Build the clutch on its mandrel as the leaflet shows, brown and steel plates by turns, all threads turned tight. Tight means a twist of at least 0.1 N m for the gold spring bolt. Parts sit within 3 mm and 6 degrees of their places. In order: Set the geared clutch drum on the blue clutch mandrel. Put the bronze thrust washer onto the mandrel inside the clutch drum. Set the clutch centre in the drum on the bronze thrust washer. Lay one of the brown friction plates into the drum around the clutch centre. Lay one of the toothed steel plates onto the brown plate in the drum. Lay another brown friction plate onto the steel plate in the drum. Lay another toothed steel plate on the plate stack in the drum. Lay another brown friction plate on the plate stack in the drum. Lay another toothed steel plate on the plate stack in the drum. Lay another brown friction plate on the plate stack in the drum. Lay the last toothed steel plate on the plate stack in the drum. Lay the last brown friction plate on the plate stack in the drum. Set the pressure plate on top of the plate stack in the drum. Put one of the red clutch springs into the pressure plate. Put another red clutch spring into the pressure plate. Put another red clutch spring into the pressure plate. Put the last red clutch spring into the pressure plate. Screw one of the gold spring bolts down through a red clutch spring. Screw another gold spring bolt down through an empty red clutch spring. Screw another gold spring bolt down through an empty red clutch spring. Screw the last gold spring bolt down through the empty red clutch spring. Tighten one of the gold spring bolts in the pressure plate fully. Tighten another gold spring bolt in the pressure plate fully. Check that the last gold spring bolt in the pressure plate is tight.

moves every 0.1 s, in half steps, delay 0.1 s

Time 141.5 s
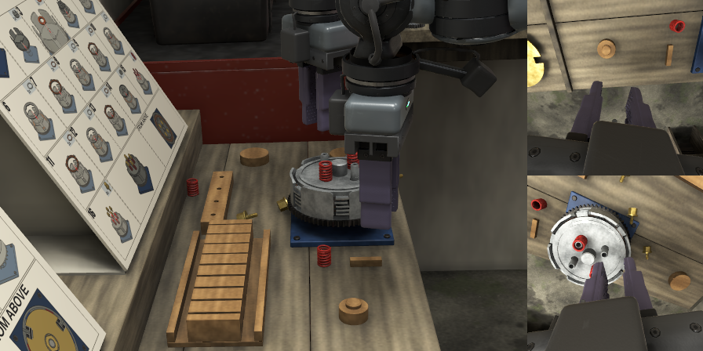C524 R512585487500600499449501586022e590524531 L524590427500600500530499595030e612522408

R435486529502532499500
R438496526500534500500
R445510525499534502500
R445522525499532502500
R440538526500528500500
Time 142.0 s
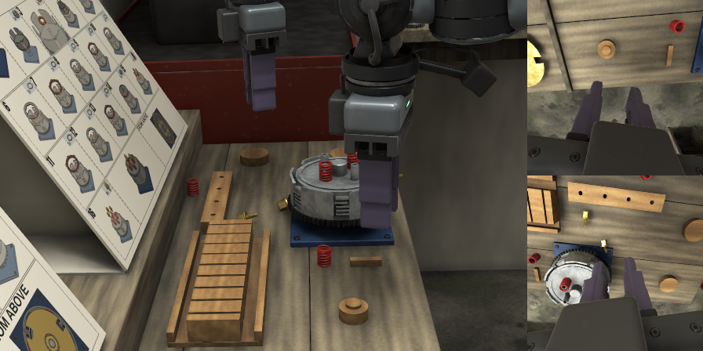C524 R494582494500600500478500597022e578522528 L524590427500600500530499595030e612522408

R438550526502524501500
R440564528502520501500
R440574528500516500500
R450574523499514502500
R462566516499510502500
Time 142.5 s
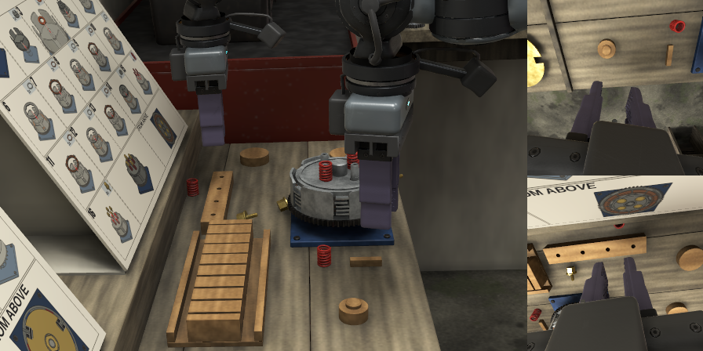C524 R477598502501600500500500600022e560516526 L524590427500600500530499595030e612522408

R483542509
R493512502
hold
hold
R501522498
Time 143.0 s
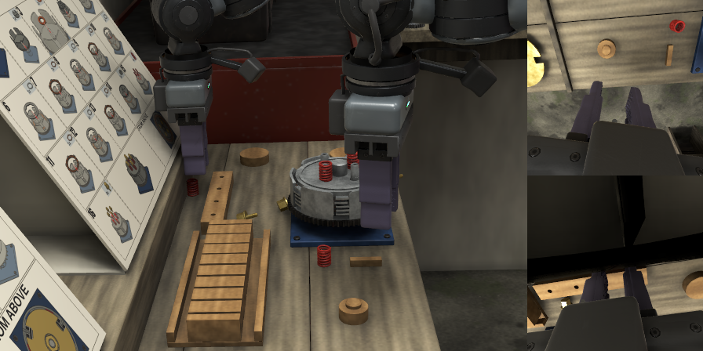C524 R472607504500600500504500600022e549510524 L524590427500600500530499595030e612522408

R501540498
R500526500
hold
R502502501500502500500
R500500500500502500497
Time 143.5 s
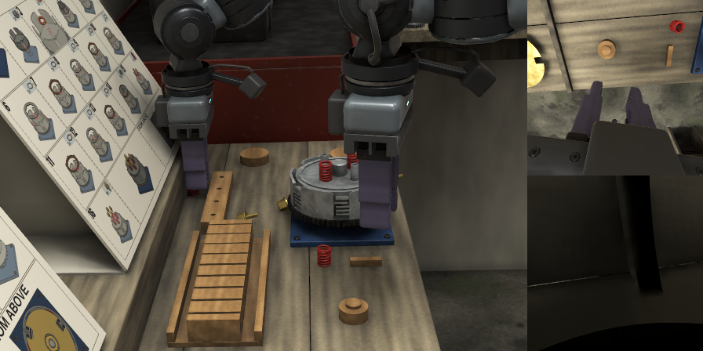C524 R472613504500600500504500600022e544505523 L524590427500600500530499595030e612522408

hold
R500500500
hold
hold
R500500500500500500497
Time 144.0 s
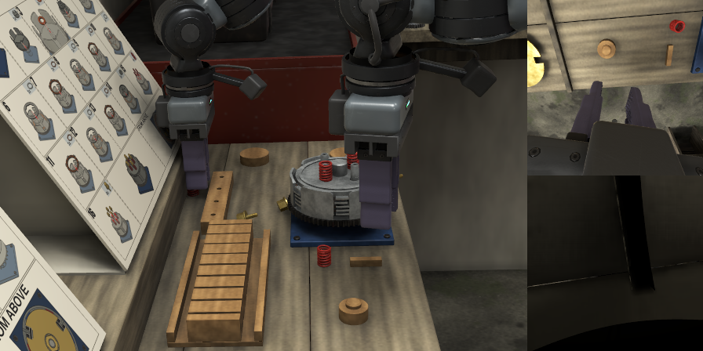C524 R472613504500600500505500600019e543505522 L524590427500600500530499595030e612522408

hold
R500500500500500500497
hold
R500500500500500500497
R502496499500500500497
R507478496500500500497
R513458491
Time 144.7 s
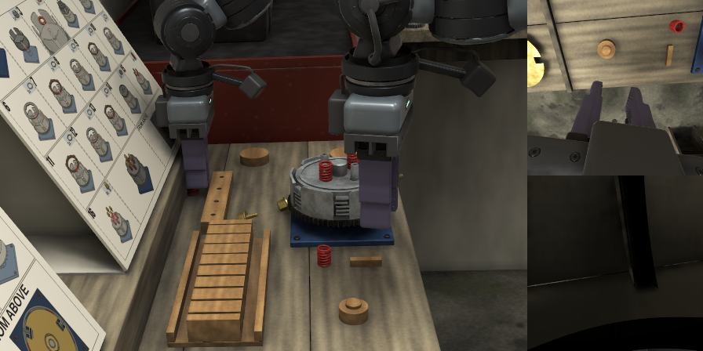C524 R472612504500600500505500600016e544506523 L524590427500600500530499595030e612522408

R525444486500504500497
R540432476500506500500
R556428466500508500500
R561428464500508500500
R563436462500510500500
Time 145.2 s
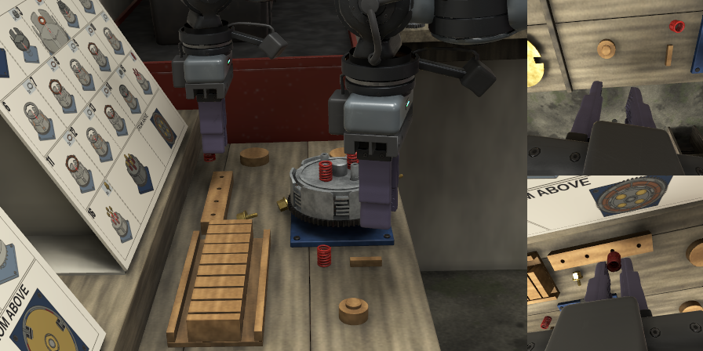C524 R479598500500600500508500600016e565518525 L524590427500600501530499595030e612522409

R569452458501516498500
R575470451501520498500
R580488448500524500500
R586500448500524500500
R587506446501520498500
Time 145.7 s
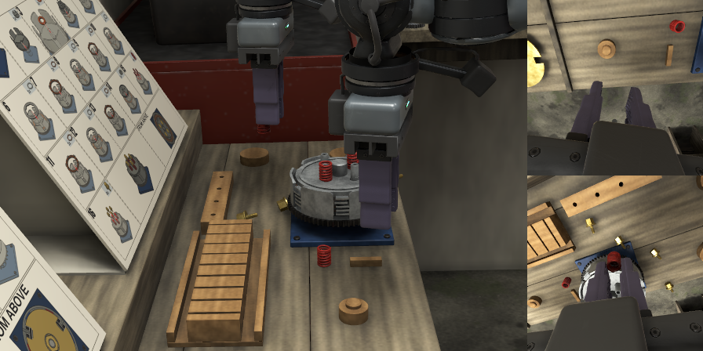C524 R501585486499600500525500597016e581523527 L524590427500600501530499595030e612522409

R584510448501514498500
R579514450500512500500
R561514462500508500500
R528508481
hold
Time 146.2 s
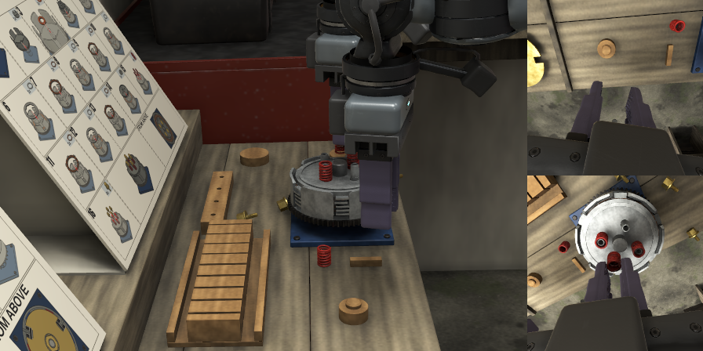C524 R522588473499600500538500593016e591524530 L525590427501600500530499595030e612522408

hold
hold
R509508498
R514516496498502499500
R511520497
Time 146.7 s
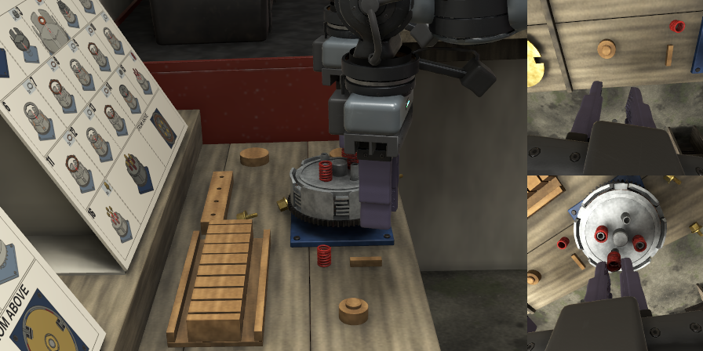C524 R524588472500600500538500592016e592524530 L524590427500600500530499595030e612522408

R502522499500500500500
R500524500
R500524500500500500506
R500514500
hold
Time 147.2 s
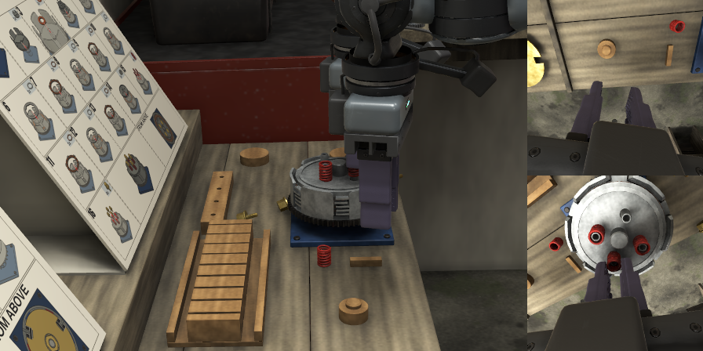C524 R525595472500600500539500592016e593524528 L524590427500600500530499595030e612522408

hold
hold
hold
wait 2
R502484515500494500500 L488516528500498500500
R502470534500488500503 L473534557500494500500
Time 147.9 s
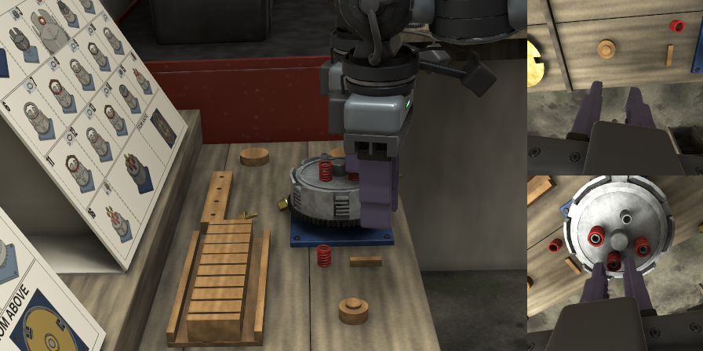C524 R525595472500600500539500592022e593524528 L524590427500600500530499595030e612522408

R502476563500482500500 L468540568500494500500
R504490578500476500504 L468538566500494500497
R509498590500472500500 L470538566500492500497
R506498592500470500500 L471538564499494502500
R506498592502470501500 L477540550499496502500
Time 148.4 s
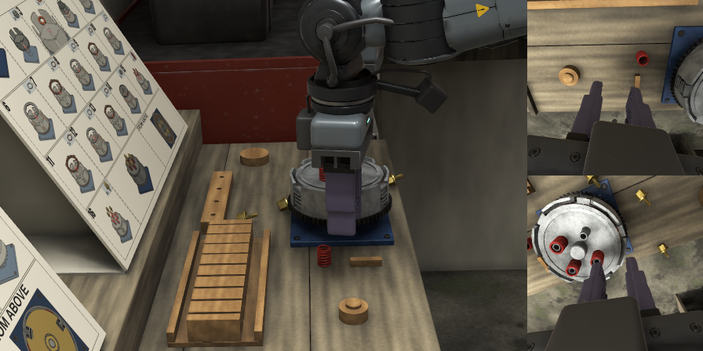C524 R526590489500600499520501598026e602525538 L516600444501600500524500597030e597524410

R506500592502470501503 L485538531
R506500592501470498500 L491522516502498501500
R507498590501470498500 L498506506
R507498590500472500500
R506500585500474500500
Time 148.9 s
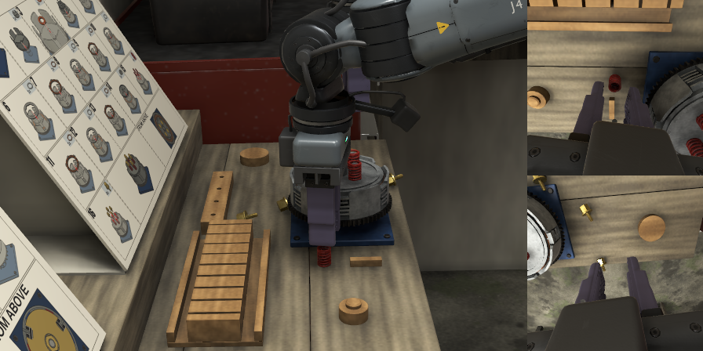C524 R528590513500600500494500600029e614523540 L512608452500600500522500598027e590525413

R506500552502484501500
R499498516502494501500 L498500499
R499500502
hold
hold
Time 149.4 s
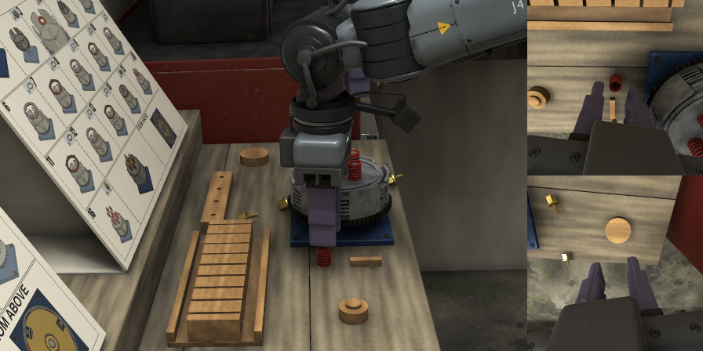C524 R529590527500600500478500598029e618522538 L512608452500600500522500598027e590525413

hold
L502510501
L502520501
L501526502
L499524502
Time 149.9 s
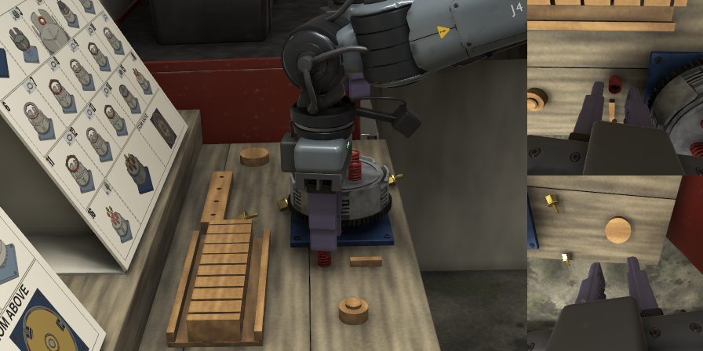C524 R529590527500600500478500598029e617522538 L513609452500600500522500598027e589525414

L502514501
L501504498
hold
L500500500500500500497
hold
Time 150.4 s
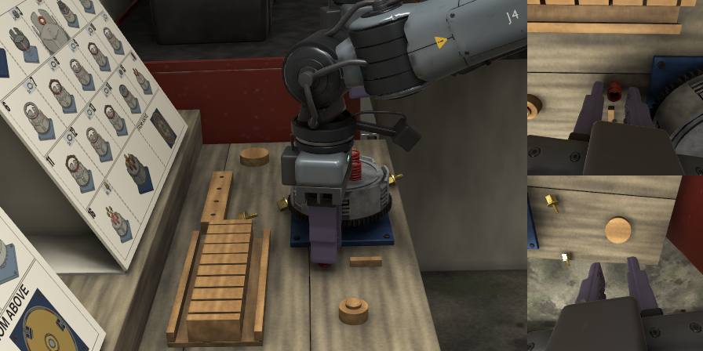C524 R529590527500600500478500598029e617522538 L513613452500600500522500598027e588525414

hold
L500500500500500500497
hold
L500500500500500500497
hold
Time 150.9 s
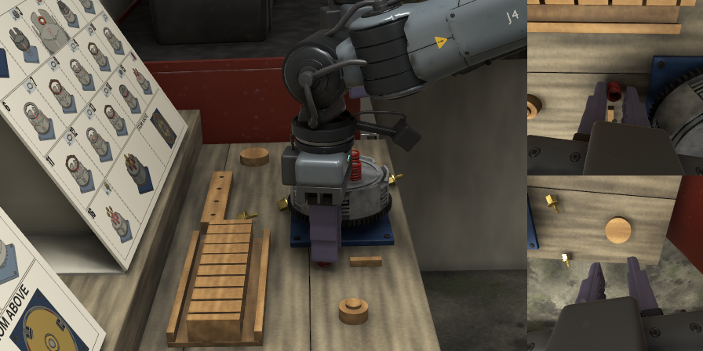C524 R529590527500600500478500598029e617522538 L513613452500600500522500598022e588525414

L500500500500500500497
hold
L500500500500500500497
hold
L500500500500500500497
L500494500500500500497
L499464504500502500497
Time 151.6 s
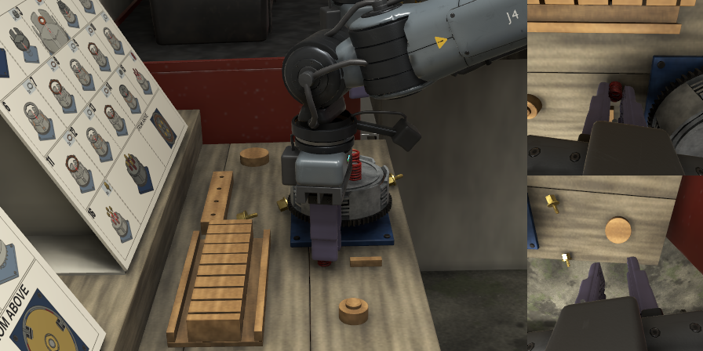C524 R529590527500600500478500598029e617522538 L513613452500600500522500598016e588525414

L500430508498504499500
L500410513498506499497
L500406521500510500500
L502420530501516498500
L502438534501522498500
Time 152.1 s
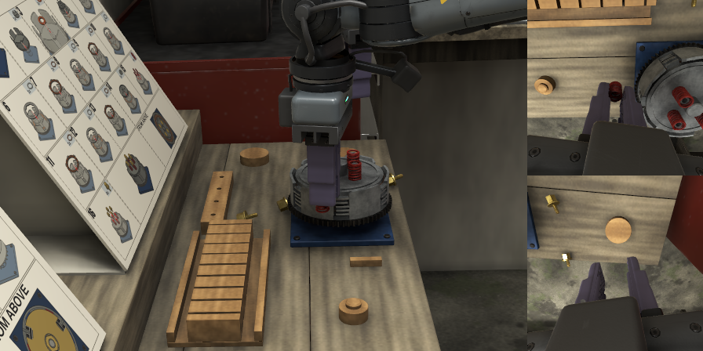C524 R529590527500600500478500598029e617522538 L513595455500600500526500596016e591525412

L500462542500528500500
L500482548500532500500
L502494551500536500500
L501500552500538500500
L501500552500536500500
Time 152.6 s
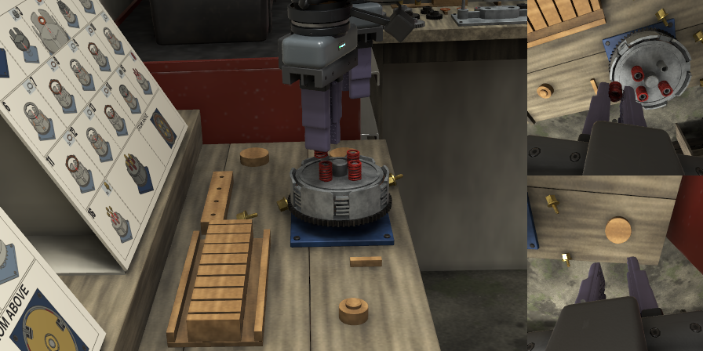C524 R529590527500600500478500598029e617522538 L513585467500600500552500585016e587525415

L501502552500536500500
L503512555501536498500
L503522555501532498500
L502516536502518501500
hold
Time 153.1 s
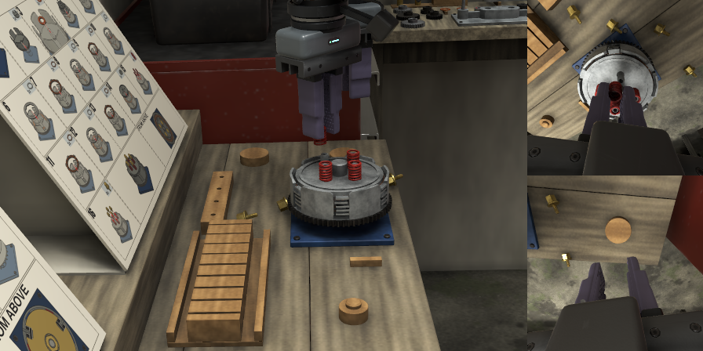C524 R529590527500600500478500598029e617522538 L514588482501600499578500563016e580523422

L501500498500502500500
hold
L500500500
L506506493
L510514488
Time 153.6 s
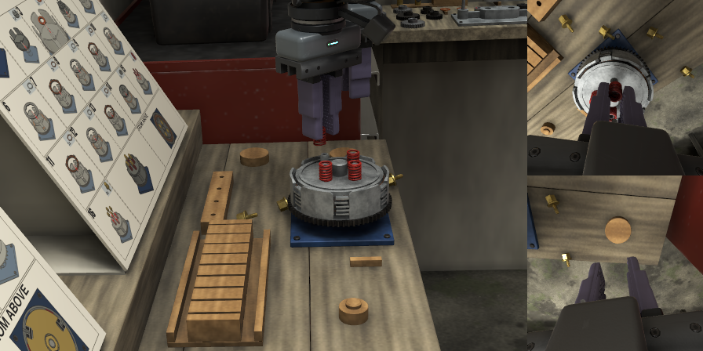C524 R529590527500600500478500598029e617522538 L514589483500600500580500561016e579523422

L507522490
L501524496
L498524499
L500524500500500500510
L500514500500500500506
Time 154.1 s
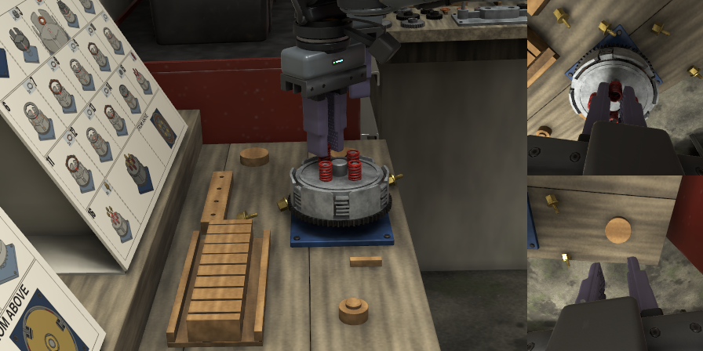C524 R529590527500600500478500598029e617522538 L515593481500600500580500561016e579524420

hold
L500500500
hold
hold
hold
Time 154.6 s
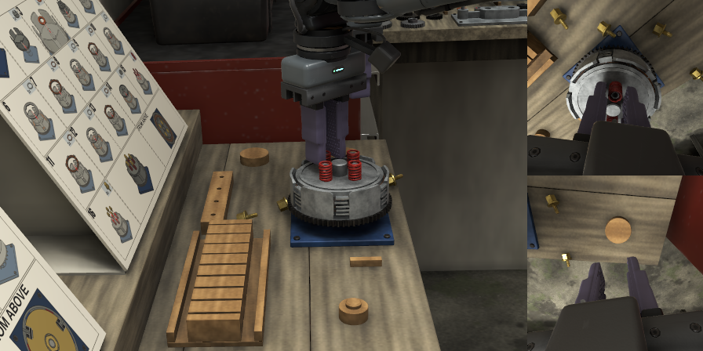C524 R529590527500600500478500598029e617522538 L515596481500600500580500561022e579523421

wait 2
L500482500
L500468500500492500500
L499478502500452500500
L499494502500412500500
L500498500500396500500
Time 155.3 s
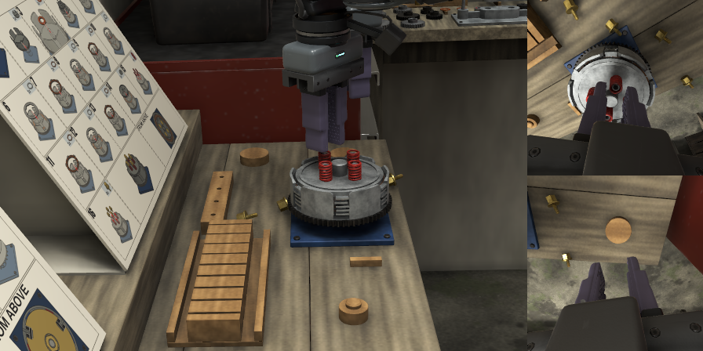C524 R529590527500600500478500598029e617522538 L515592482500600500562500579022e581524421

L501498498501398502500
L509496498507430510500
L517492499513464519500
L522490496518480524500
R498504493500498500496 L520488497520484525500
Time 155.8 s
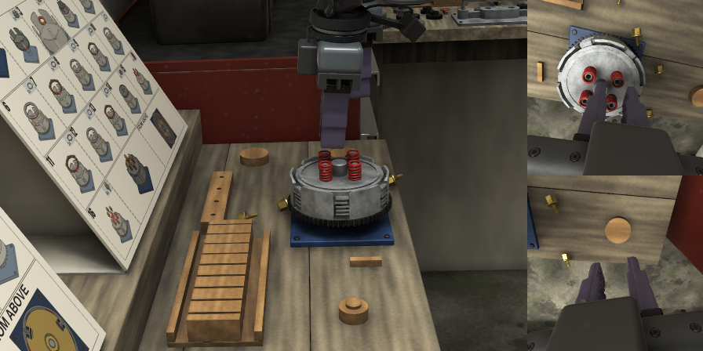C524 R529590527500600500478500598029e617522538 L517590481490599506500494600022e587524418

R485526466500492500500 L519490499520486523500
R471548437500484500500 L517490499523488521500
R466558423499478502500e435510514 L515490498525490522500
R468558424498478501500e434508506 L513492498525492522500
R472558438498482499497e439506495 L512494501527492521500
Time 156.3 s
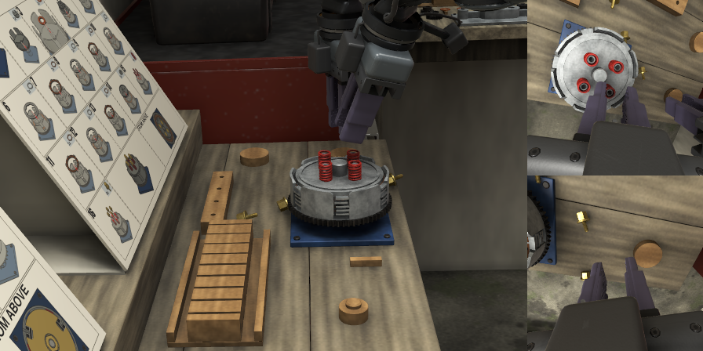C524 R523601513500600501466499594025e608524541 L522587481467591525491471595022e605524408

R479554452498488499500 L510496501528492519500
R491534474499494502497 L510500501528494519500
R498510493499498502500 L508500502530496519500
R500500500500500500497 L508498500530496517500
L508496500533496516500
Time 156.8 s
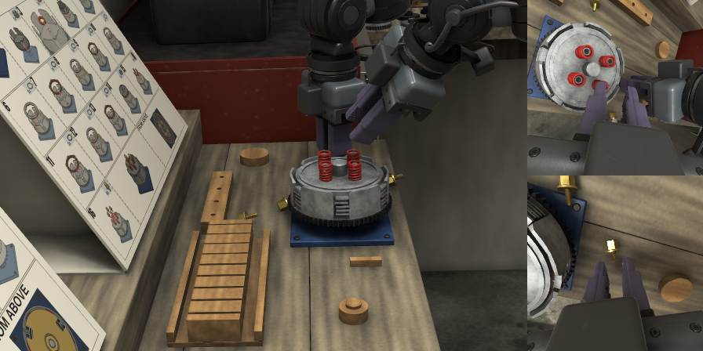C524 R519610505500600500458500591016e597525540 L525587481450574545493445583022e620519404

L509498498533496516500
R502500501 L509498498533496514503
L508496500533498514500
L507498498533498514500
L509498498533498514500
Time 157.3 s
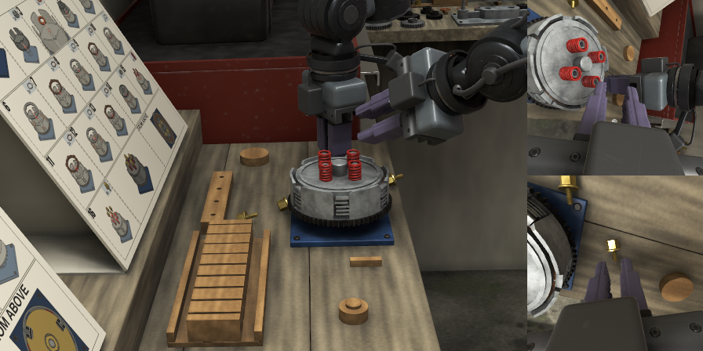C524 R519610505500600500458500591016e597525540 L527586481439549563500421562022e624517398

L509496498534498512503
L509496497536498511500
L509494497536498511500
L511494497535496510500
L511492499535496510500
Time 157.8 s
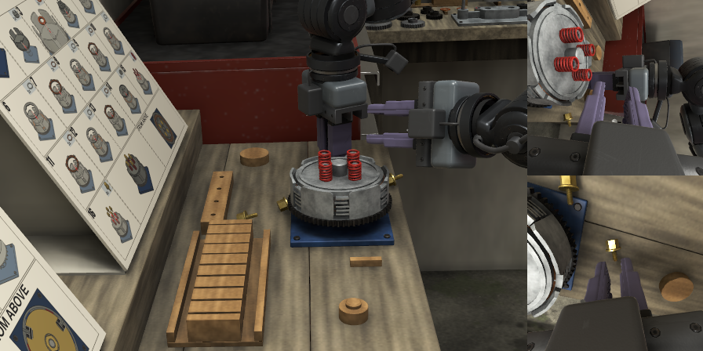C524 R519610505500600500458500591016e597525540 L530585480434519573508406533025e622517397

L515492498535498510500
L515492498535498508500
L517492499536498506500
L517490499536498506500
L518490497536498506500
